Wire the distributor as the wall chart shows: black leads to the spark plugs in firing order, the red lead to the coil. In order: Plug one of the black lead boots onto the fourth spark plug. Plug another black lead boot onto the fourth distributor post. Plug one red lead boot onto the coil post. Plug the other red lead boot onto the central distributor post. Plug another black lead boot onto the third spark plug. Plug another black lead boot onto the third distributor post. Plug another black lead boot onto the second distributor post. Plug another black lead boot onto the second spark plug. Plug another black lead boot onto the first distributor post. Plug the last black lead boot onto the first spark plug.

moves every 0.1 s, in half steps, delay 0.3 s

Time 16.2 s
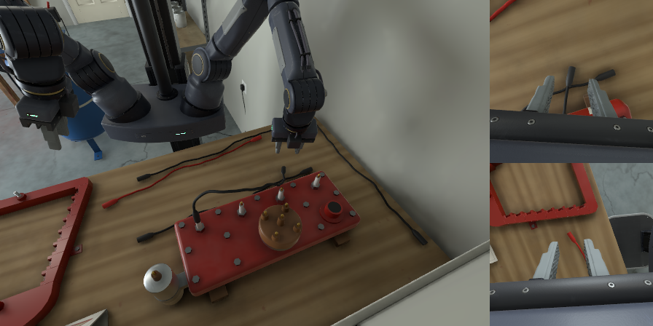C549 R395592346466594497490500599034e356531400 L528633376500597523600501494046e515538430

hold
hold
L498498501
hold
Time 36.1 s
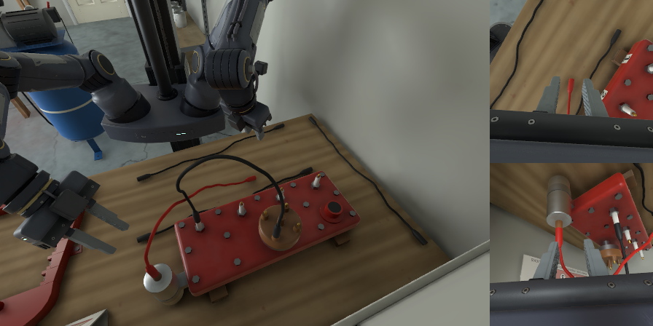C549 R439603297556582489518501598034e363564369 L503613371525593528575500434031e506533429

R439476575504480550500 L497576495497508499500
R439482575502480551500 L499560498498504501500
R437488576499480550500 L500532500
R438492573498480549500e494464535 L499512503
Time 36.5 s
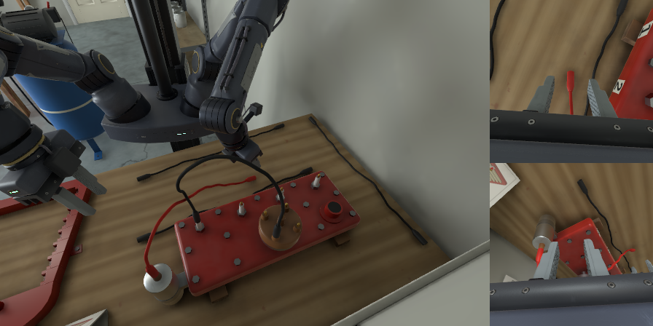C549 R427595312525597498504501600034e367553375 L501635366529592525566500425046e509541416

R441496567498484544500
R448496560498486537500
R456494550499490524500
R462494541501494516500 L498498501
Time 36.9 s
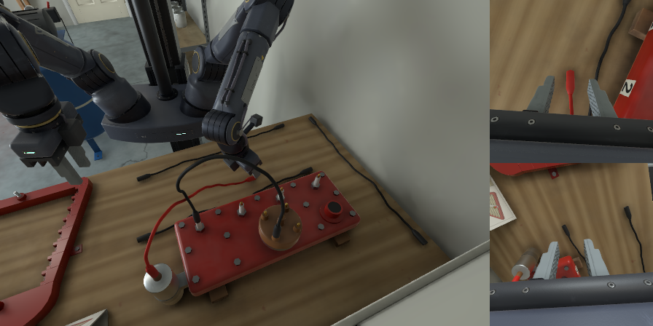C549 R414593326491600498490501599034e366544383 L501642366528593524566500425046e510544413

R476496525501498509500
R490498511
hold
hold
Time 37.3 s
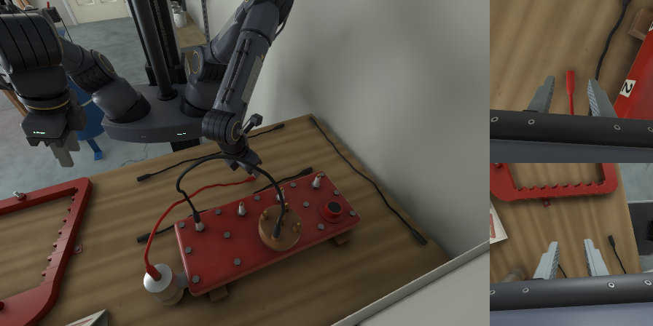C549 R406592336475597496484500599034e362538390 L501641366528593524566500425046e510544413

L500512504491498508485
L502526506483496518500
L504536507482494521500
L503540505485496517500
L502536503490498511500
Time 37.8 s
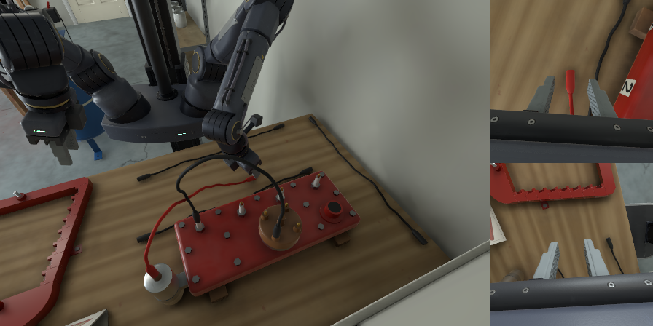C549 R405592336475597496484500599034e362537391 L501642366527594523566500425046e511544414

L500526504
L499514503498498501500
L499504503
hold
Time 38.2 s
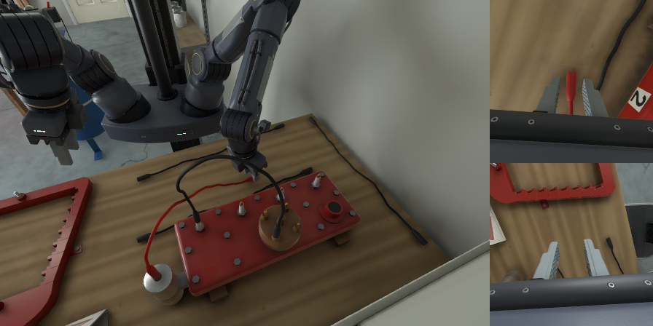C549 R406592336475597496484500599034e362537391 L502650367514598513568500427031e515545418

L498498501500500500469
L498498501
hold
hold
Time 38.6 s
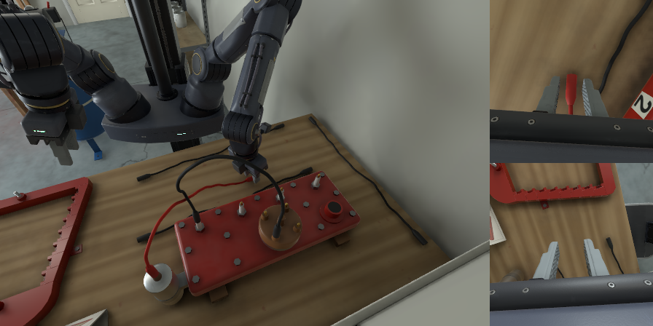C549 R406592336475597496484500599034e362537391 L502652367514598513569500427031e516545417

hold
hold
hold
hold
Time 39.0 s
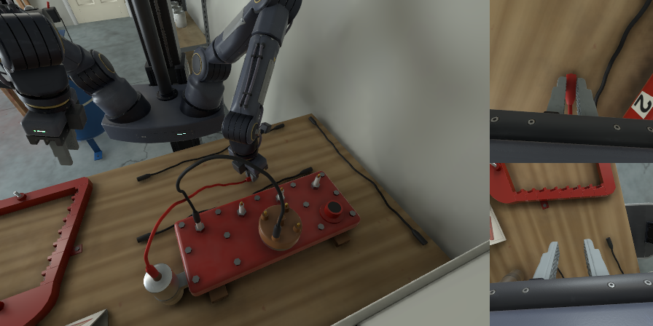C549 R406592336475597496484500599034e362537391 L502652367514598513569500427013e516545417

L498476501
L498452501498500501500
L500424493493500507500
L504410483488498515500
L510396463477498524500
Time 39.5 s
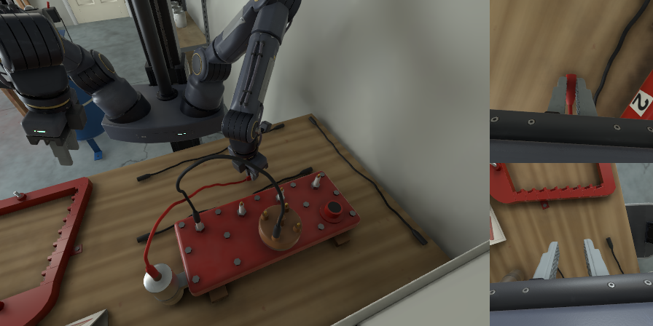C549 R406592336475597496484500599034e362537391 L502649367514598513569500427012e515545418

L514398444472496530500
L517404427467496533500e515496538
L520414416465496534500e525510520
L522426412463496535500
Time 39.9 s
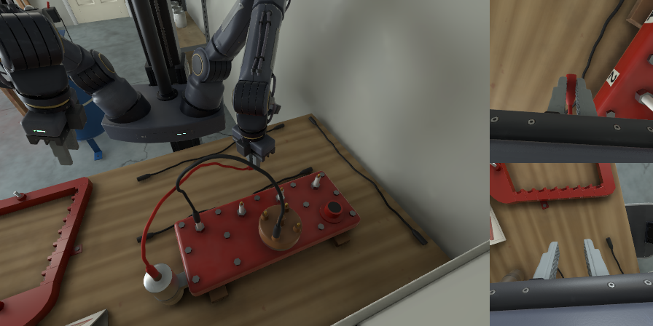C549 R406592336475597496484500599034e362537391 L503631362502600501569500428012e514538429

L523432407462496537500
L527438404462498537500
L530442402462498537500
L530452407462496537500
